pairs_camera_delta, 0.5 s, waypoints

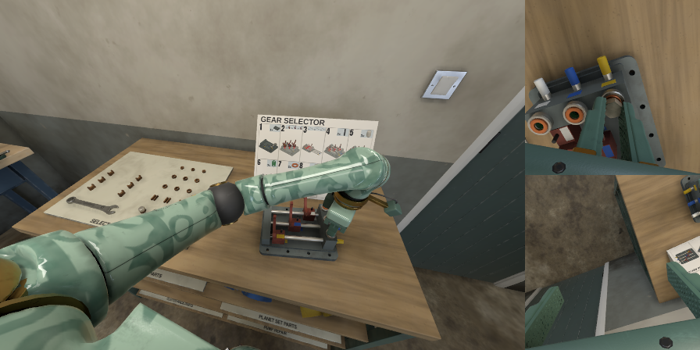R 509 -106 186, 0 75 66, -93 -24 27, 110. L 192 145 474, 0 75 67, -60 53 -60, 16. Base. Camera 525, 0 -75 -66

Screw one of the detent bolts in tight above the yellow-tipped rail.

R: position x=+0 y=+0 z=+0 | L: position x=+1 y=+1 z=+0 rotation rx=+0.0 ry=-2.6 rz=-2.3 grip=+11 | base forward=+0 left=+0 turn_left=+0.0
